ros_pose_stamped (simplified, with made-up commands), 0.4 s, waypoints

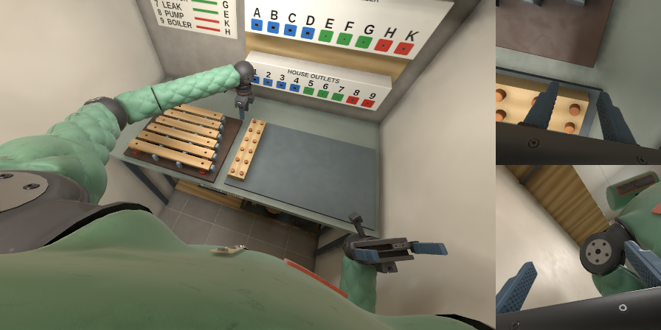R 270 -245 1220, -19 5 98, -39 91 -12, 110. L 796 263 949, 0 0 -100, 100 -1 0, 48. Base. Camera 123 25 1631, 50 16 -85, 31 -95 0
right_pose: {position: {x: 0.2699, y: -0.2451, z: 1.2199}, orientation: {x: -0.044, y: -0.091, z: 0.203, w: 0.974}}
right_gripper: {position: 0.1100}
left_pose: {position: {x: 0.7960, y: 0.2633, z: 0.9486}, orientation: {x: 0.710, y: 0.704, z: 0.000, w: 0.002}}
left_gripper: {position: 0.0484}
base: {forward: 0.0000, left: 0.0000, turn_left: 0.000}

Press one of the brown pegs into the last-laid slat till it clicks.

right_pose: {position: {x: 0.2704, y: -0.2454, z: 1.2198}, orientation: {x: -0.043, y: -0.091, z: 0.203, w: 0.974}}
left_pose: {position: {x: 0.8015, y: 0.2139, z: 0.9192}, orientation: {x: 0.710, y: 0.704, z: 0.000, w: 0.003}}
base: {forward: -0.0001, left: 0.0001, turn_left: 0.001}
